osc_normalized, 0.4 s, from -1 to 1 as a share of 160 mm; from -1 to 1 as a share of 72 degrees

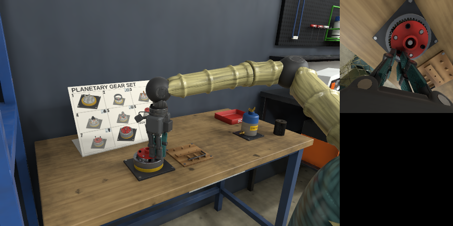R 692 -33 81, 1 0 -100, 45 -89 0, 14. Base. Camera 66 376 473, 77 -56 -31, -58 -81 3

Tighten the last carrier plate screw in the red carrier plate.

[-0.006, 0.030, 0.000, 0.004, 0.001, -0.158, 1.00, 0.000, 0.000, 0.000]
